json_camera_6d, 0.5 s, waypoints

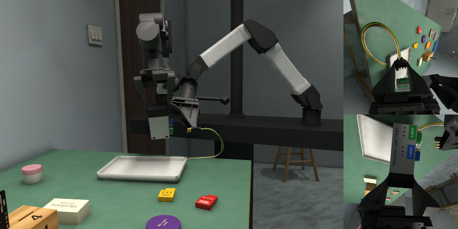R -41 -17 803, 10 97 -22, 99 -9 4, 60. L 72 42 891, -19 76 -62, -5 -64 -77, 30. Camera 293, -3 -99 -16
{"right": {"position": [-0.041, -0.017, 0.803], "rotation": [-0.021, 0.224, 0.974, 0.995, -0.093, 0.042], "gripper": 0.060}, "left": {"position": [0.072, 0.042, 0.891], "rotation": [0.980, 0.118, -0.160, -0.049, -0.635, -0.771], "gripper": 0.030}}

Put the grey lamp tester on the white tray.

{"right": {"position": [-0.040, -0.019, 0.801], "rotation": [-0.015, 0.234, 0.972, 0.995, -0.093, 0.038], "gripper": 0.055}, "left": {"position": [0.065, 0.041, 0.893], "rotation": [0.975, 0.143, -0.171, -0.041, -0.639, -0.768], "gripper": 0.026}}
